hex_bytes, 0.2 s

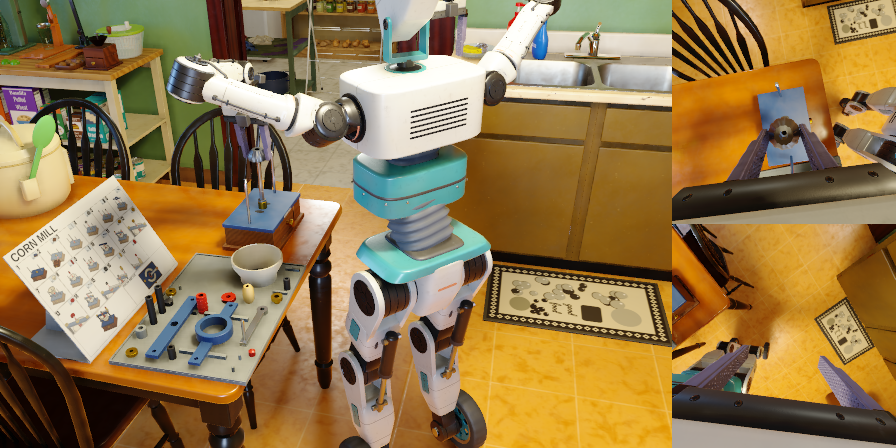R 310 517 1962, 0 100 0, 86 0 51, 128. L -243 708 1681, 7 97 24, 95 0 -30, 57. Base. Camera 1732, -1 49 87, 100 3 0

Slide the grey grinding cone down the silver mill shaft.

8008008008008008000007C47FE8EF800800800A2D800800800
